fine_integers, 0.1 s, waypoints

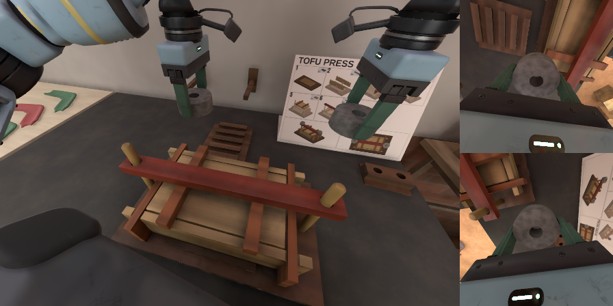R 564 -98 244, -2 1 -100, 99 14 -1, 79. L 512 230 239, -1 0 -100, -99 -13 1, 79. Base. Head 22 46. Camera 230 30 419, 64 26 -72, 38 -93 0
56407,-9785,24371,-20484,-23588,56,7939,51235,23028,23872,23499,-20672,-119,7902,0,0,0,3853,8028

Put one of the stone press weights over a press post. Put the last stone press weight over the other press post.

53699,-8251,24665,-20555,-23476,103,6941,48738,28416,24040,23424,-20736,-174,6905,-49,-16,2,3838,8035
